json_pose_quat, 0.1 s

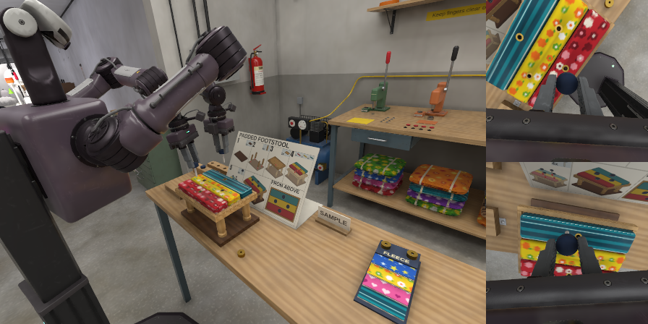R 483 -161 262, 0 0 -100, 1 -100 0, 28. L 334 -154 271, 6 -19 -98, -96 -26 0, 28. Base. Camera -173 -736 589, 74 54 -41, 55 -83 -10
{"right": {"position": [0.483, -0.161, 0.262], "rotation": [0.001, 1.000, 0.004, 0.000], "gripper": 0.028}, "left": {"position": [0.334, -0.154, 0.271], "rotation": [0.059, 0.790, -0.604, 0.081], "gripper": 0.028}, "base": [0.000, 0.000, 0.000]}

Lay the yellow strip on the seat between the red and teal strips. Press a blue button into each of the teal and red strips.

{"right": {"position": [0.470, -0.169, 0.252], "gripper": 0.016}, "left": {"position": [0.335, -0.153, 0.258], "gripper": 0.015}}
